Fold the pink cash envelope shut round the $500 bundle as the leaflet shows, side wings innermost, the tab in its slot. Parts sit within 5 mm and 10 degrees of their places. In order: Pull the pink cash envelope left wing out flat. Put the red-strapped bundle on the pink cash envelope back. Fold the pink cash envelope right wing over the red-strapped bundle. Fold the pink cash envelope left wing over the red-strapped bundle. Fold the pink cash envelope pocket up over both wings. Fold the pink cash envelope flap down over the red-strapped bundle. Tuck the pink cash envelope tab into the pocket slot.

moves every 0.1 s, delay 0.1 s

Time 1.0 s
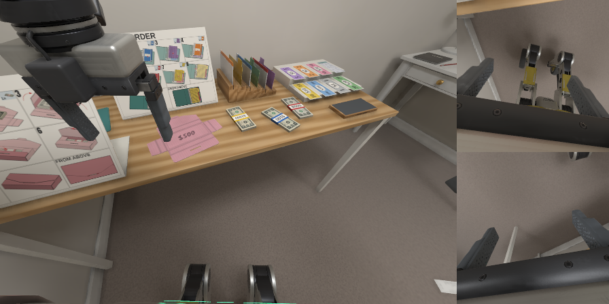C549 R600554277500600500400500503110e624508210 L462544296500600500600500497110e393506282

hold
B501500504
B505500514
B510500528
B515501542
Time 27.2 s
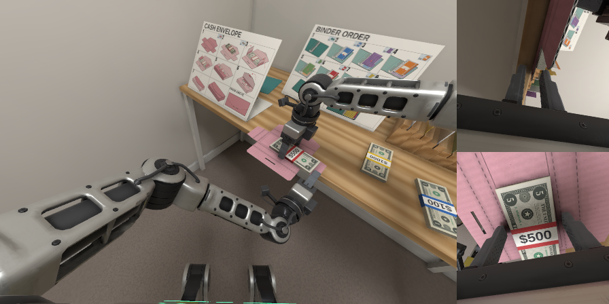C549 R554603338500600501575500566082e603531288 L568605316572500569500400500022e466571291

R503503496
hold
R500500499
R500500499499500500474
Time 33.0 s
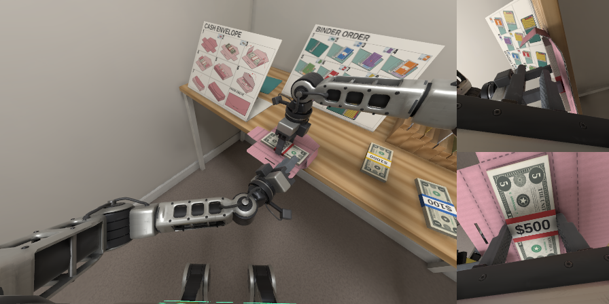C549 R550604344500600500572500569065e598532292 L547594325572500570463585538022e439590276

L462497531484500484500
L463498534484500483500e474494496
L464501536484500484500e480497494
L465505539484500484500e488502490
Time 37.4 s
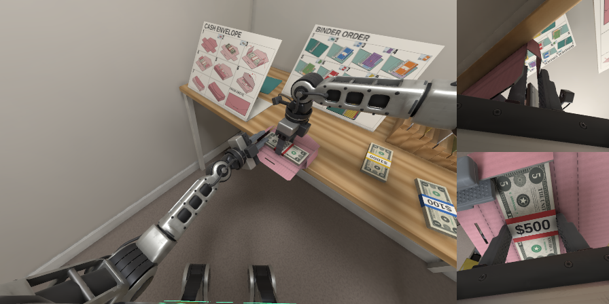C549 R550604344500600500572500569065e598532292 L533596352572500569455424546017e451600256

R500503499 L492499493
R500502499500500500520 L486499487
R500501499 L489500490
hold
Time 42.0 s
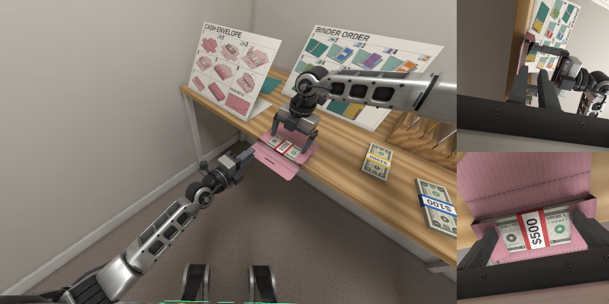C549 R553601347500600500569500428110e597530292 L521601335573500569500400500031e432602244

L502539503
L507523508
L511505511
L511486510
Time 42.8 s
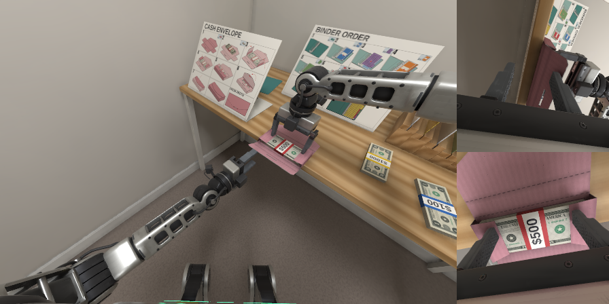C549 R553601347500600500569500428110e597530292 L525607339573500569500400500053e433600252

L515492514
L514495514
L513499513
L510500511
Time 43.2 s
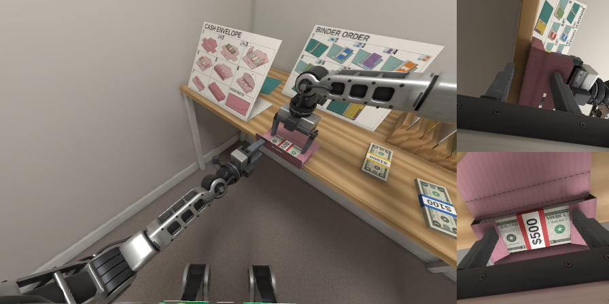C549 R553601347500600500569500428110e597530292 L531602345573499569500400499053e441600256

L508501508
L507502506
L506503506
L506505506
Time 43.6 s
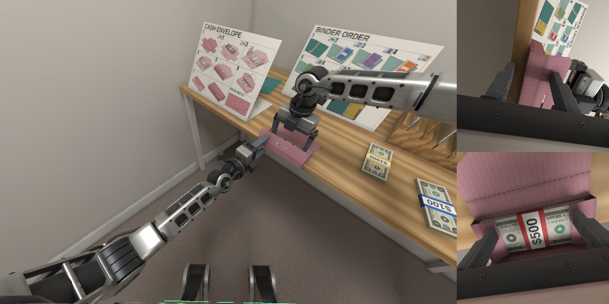C549 R554601347500600500569500427110e597530292 L535602349572499569500400499053e444599260

L506506505
L505507504
L504506503499500501488
L502503502
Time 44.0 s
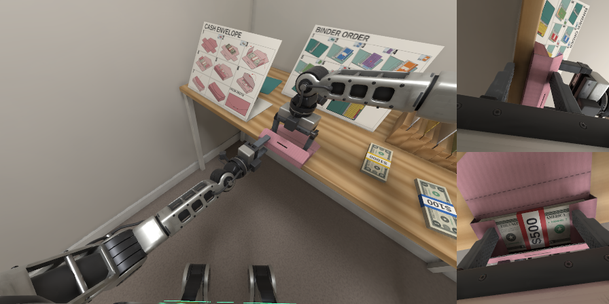C549 R554601347501600500569500427110e597530292 L537604350572499569499400499054e444597263

L501502500499500501488
L500498499
L499501499499500501491
L499499499
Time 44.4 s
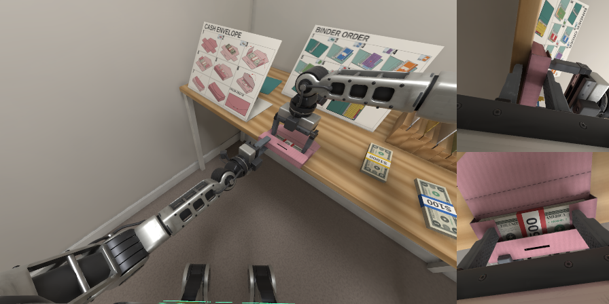C549 R554601347501600500569500428110e597530292 L537603351572499569499400499031e446598263

L499501498
hold
L499500499
L499500499
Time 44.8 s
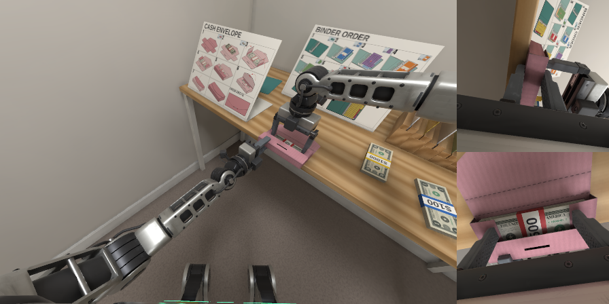C549 R553601347500600500569500428110e597530292 L537602351572499569500400499025e446598261

L499500499500500500490
hold
hold
hold
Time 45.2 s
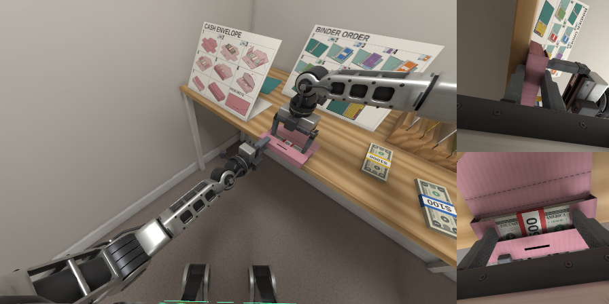C549 R553601347500600500569500428110e597530292 L537602350572500569500400500024e447598261

R501493501
R503483503501501501460 L500499500
R508474506509500507460 L500495501501500499500
R514470508517500514460 L500488501502500498500
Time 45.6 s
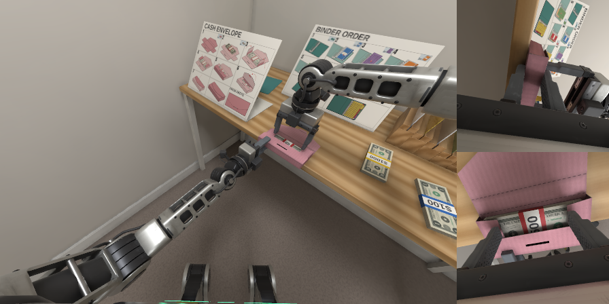C549 R554596347499600502569503428083e598528291 L537602350572500569500400500024e447598261

R521465509523500517460 L501479501502500497500
R524460510526499518461 L502473501503500496500
R527460510527498519500 L502468501504500495500
R528463510527497519500 L501466502505500495500
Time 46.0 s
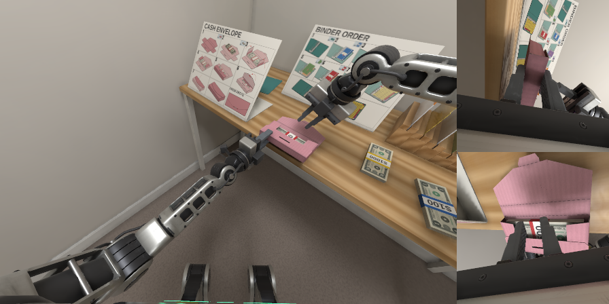C549 R564580352474589536564544437022e616527274 L537592351572494569495400496024e448598261

R527466510527497518500 L502467502504500496500
R526471510526496518500 L502470501504500496500
R523481510523496517500 L501477500503500496500
R521490510520497516500 L500484501502500497500
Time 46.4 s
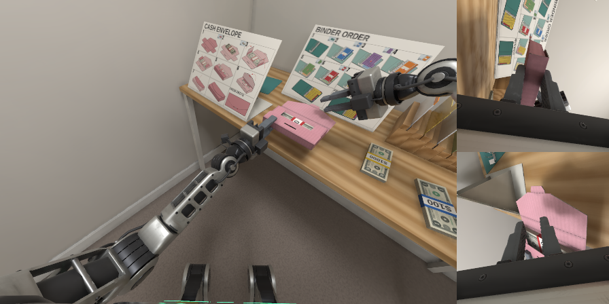C549 R575566356451559564549580465022e626531254 L538579352571485568489401490024e450598261

R518497510518497515500e502518488 L501489501
R514504510517497514500e498526498 L501493501501500499500
R510508510516496513500 L500497500
R507510510515496513500 L499498500
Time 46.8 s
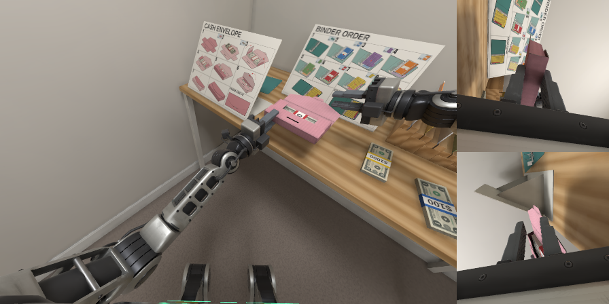C549 R582566360438528573531595490022e627539249 L538574352571482568487402488024e452598261

R502509511515497513500 L500499500
R497508511513498512500
R496505507508499507500
hold
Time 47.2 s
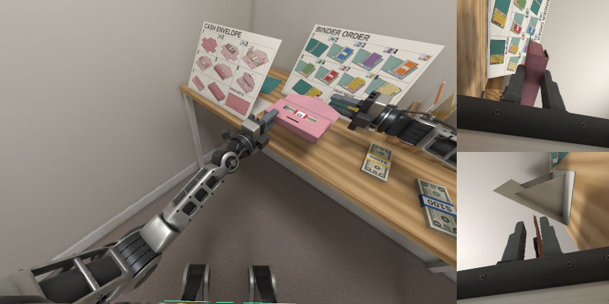C549 R583570364432502573514599510022e623553253 L538574352571483568487402488024e452598261

hold
R500500500
R499500502
R494500507
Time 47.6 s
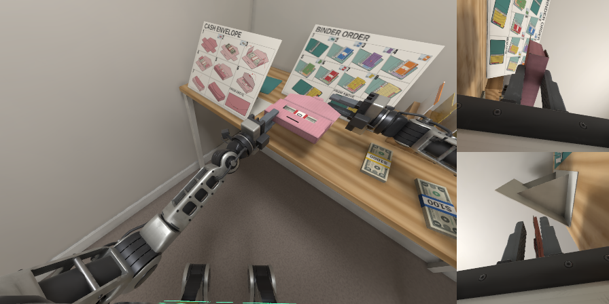C549 R583570365432500573513598512022e622554254 L538574352571482568487402488024e452598261

R490500510500499501500
R491500509
R494500506500500500478
R497499503
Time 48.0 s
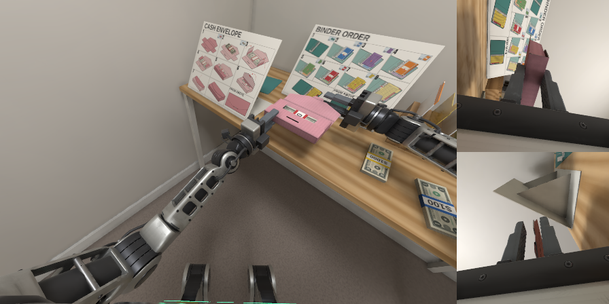C549 R580570368432500573512599512022e620556257 L538574352571482568487402488024e452598261

hold
hold
R500500500502500498500
R500498499510500489500
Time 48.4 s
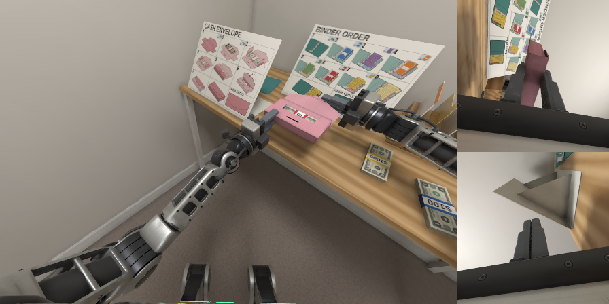C549 R579570369432500573513598512000e619556258 L538574352571482568487402488024e452598261

R499497499520500479500
R498495498528500471500
R497495498532500466500
R496496497534500464500
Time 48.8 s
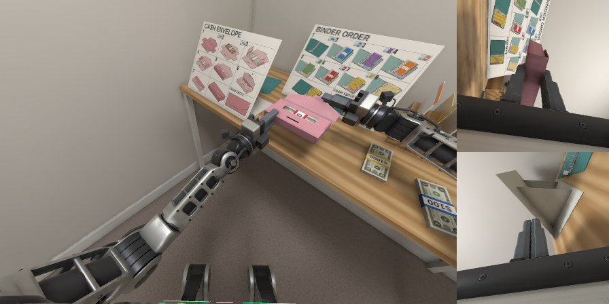C549 R579568368432500573545579542000e619557257 L538574352571482568487402488024e452598261

R496496496535500463500
R495497496536500462500
R495498495537500462500
R495500495537500462500
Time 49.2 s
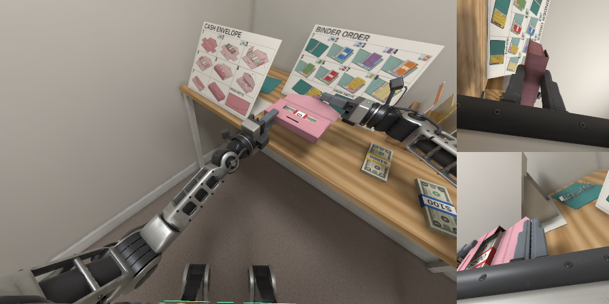C549 R577566367432500573573513567000e618561255 L538574352571482568487402488024e452598261

R495501496533500466511
R497501498519500479500
R499500499506499493500
R500500500
